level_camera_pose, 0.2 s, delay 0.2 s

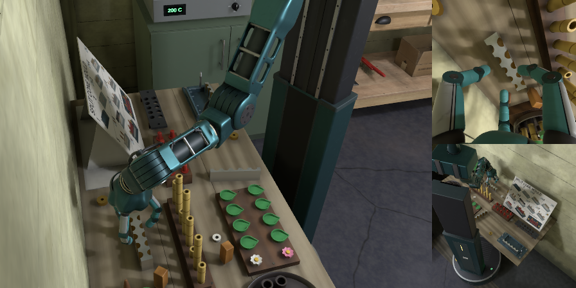R -151 840 685, 0 100 0, 77 0 -64, 58, tips 0 -37 152, 32 18 152, -33 19 152. Base. Camera 1741, 4 64 77, 100 -6 0
R462710421500600500577500436058t500500500i500500500m500500500 B500500500

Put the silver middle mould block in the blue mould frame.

R462717421500600500577500436058
